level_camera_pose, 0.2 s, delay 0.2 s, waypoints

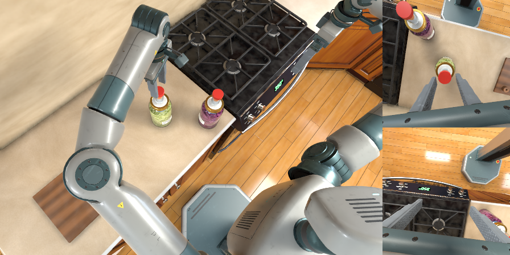R 458 585 505, 0 100 0, -70 0 -71, 128. L -60 632 392, 0 100 0, -37 0 -93, 52. Base. Camera 913, 8 93 37, 100 -8 0
R615646376500600500430500429128 L485658348500600500463500407052 B500500500

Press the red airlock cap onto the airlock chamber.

R614646376500600500430500429128 L488651331500600500464500407052 B500499500
